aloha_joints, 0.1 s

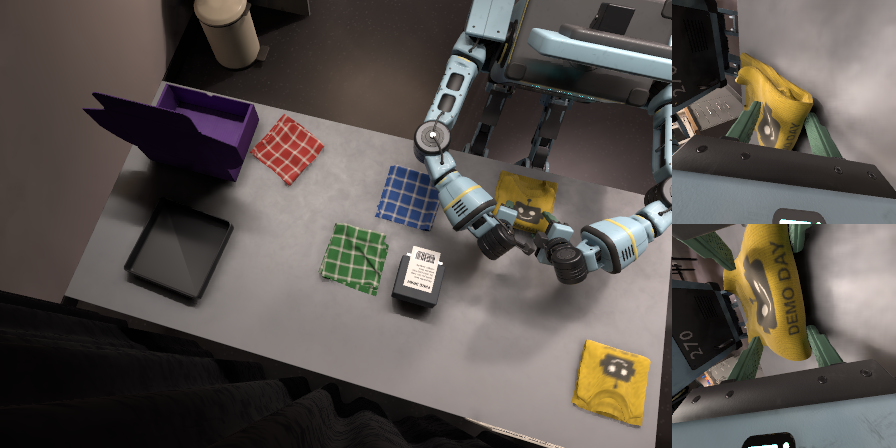R joints 117 14 -85 64 -56 106 -28, 492 -49 840, -66 20 -72, 73 -4 -68, 63. L joints 121 13 -94 60 130 -106 -37, 498 55 841, -68 -17 -71, 72 -4 -69, 63. Torso joints 301. Base. Camera 1027 -341 2142, -28 -12 -95, -28 96 -4
[2.116, 0.220, -1.646, 1.050, 2.270, -1.844, -0.646, 0.57, 2.036, 0.251, -1.491, 1.125, -0.985, 1.843, -0.483, 0.57, 0.301, 0.000, 0.000, 0.000]

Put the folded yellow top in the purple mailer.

[2.114, 0.231, -1.643, 1.075, 2.272, -1.835, -0.633, 0.57, 2.034, 0.261, -1.489, 1.150, -0.982, 1.836, -0.469, 0.57, 0.301, 0.000, 0.000, 0.000]
